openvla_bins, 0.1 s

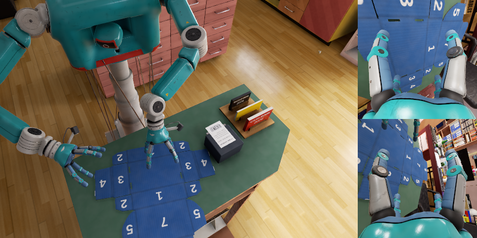R -291 160 811, 89 42 19, -16 67 -73, 126, tips 0 -73 123, 72 0 123, 0 72 123, -72 0 123. L -70 140 909, 10 89 44, 83 17 -53, 126, tips 0 73 123, 73 0 123, 0 -73 123, -73 0 123. Base. Camera 918, 1 -59 -81

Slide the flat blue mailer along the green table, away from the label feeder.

128 128 129 128 128 128 255 128 131 128 125 128 128 128 125 128 131 128 128 128 129 129 128 128 128 255 128 125 128 124 128 128 128 132 128 132 128 128 128 128 128
